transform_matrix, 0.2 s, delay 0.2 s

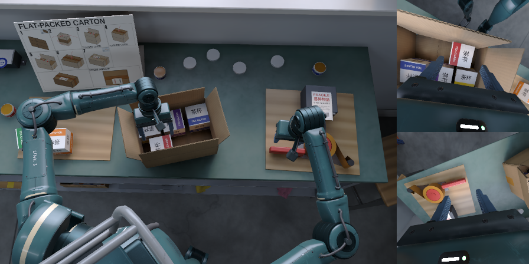R 544 -274 258, 1 1 -100, -24 97 1, 60. L 440 136 185, -29 -18 -94, -54 84 1, 86. Base. Camera 171 -113 1265, 28 11 -95, 35 -94 0
right matrix: -0.972 -0.236 0.013 0.544 -0.236 0.972 0.014 -0.274 -0.016 0.011 -1.000 0.258; gripper: 0.060
left matrix: -0.788 -0.541 -0.293 0.440 -0.512 0.841 -0.175 0.136 0.342 0.012 -0.940 0.185; gripper: 0.086
base: 0.000 0.000 0.000

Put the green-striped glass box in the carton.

right matrix: -0.972 -0.236 0.013 0.544 -0.235 0.972 0.014 -0.274 -0.016 0.011 -1.000 0.258
left matrix: -0.844 -0.428 -0.324 0.430 -0.405 0.904 -0.141 0.178 0.353 0.013 -0.936 0.244
